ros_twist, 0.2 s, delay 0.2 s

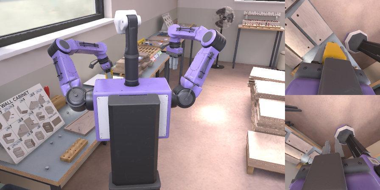R 461 -276 1172, -1 0 -100, -85 -53 1, 19. L 569 121 1060, 8 -25 -96, -96 -29 0, 46. Base. Camera -995 54 1663, 90 -9 -42, -9 -100 1

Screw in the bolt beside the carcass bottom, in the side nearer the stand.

right_twist: {linear: {x: 0.000, y: -0.005, z: -0.001}, angular: {x: 0.00, y: 0.00, z: 0.00}}
right_gripper: {position: 0.019}
left_twist: {linear: {x: 0.003, y: -0.004, z: 0.001}, angular: {x: 0.00, y: 0.00, z: 0.00}}
left_gripper: {position: 0.036}
cmd_vel: {linear: {x: 0.000, y: 0.000}, angular: {z: 0.09}}
